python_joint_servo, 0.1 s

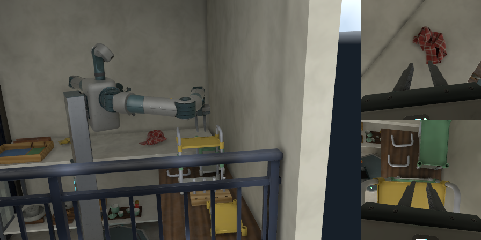R joints 86 54 -85 111 -93 79 -7, 600 -252 362, 15 19 -97, 90 -44 5, 35. L joints 85 108 -98 141 -123 67 64, 370 546 324, 40 17 -90, 41 -91 1, 46. Torso joints 840. Base. Camera -284 -1939 972, 39 88 -27, 91 -41 -5
right.servo_j([1.508, 0.940, -1.487, 1.941, -1.621, 1.373, -0.123])
right.gripper.move(0.035)
left.servo_j([1.477, 1.879, -1.714, 2.454, -2.140, 1.176, 1.125])
left.gripper.move(0.046)
torso.move(0.840)
base.move(0.000, 0.000, 0.000)

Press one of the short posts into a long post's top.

right.servo_j([1.473, 1.157, -1.455, 2.009, -1.565, 1.294, -0.247])
right.gripper.move(0.038)
left.servo_j([1.474, 1.876, -1.723, 2.452, -2.151, 1.171, 1.131])
torso.move(0.844)
